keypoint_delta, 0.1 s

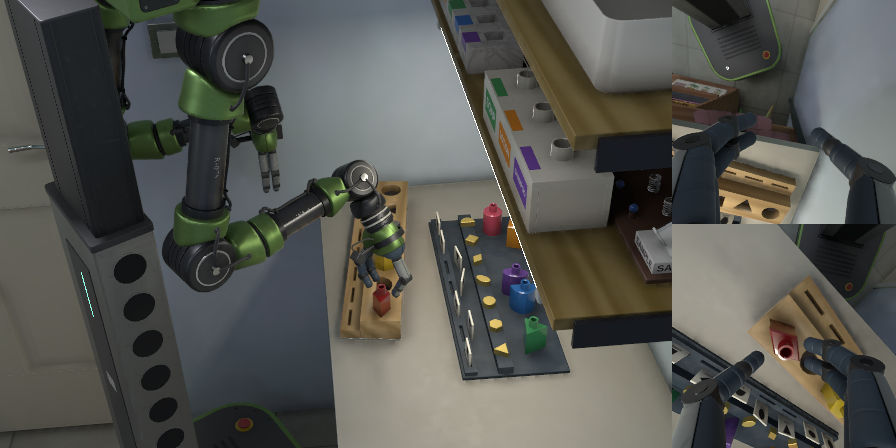R 33 1194 1434, -2 100 2, -76 -3 65, 43, tips 0 -30 145, 12 30 147, -12 29 146. L -220 1169 1812, 0 100 0, -19 -1 98, 60, tips 0 39 145, 12 -38 146, -12 -38 146. Base. Camera 2108, -3 59 81, 100 5 0

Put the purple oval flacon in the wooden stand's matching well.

R523481508508497492512501509t500500500i500500500m500500500 L500500500499500505501500496t500501500i500500500m500500500 B500500500
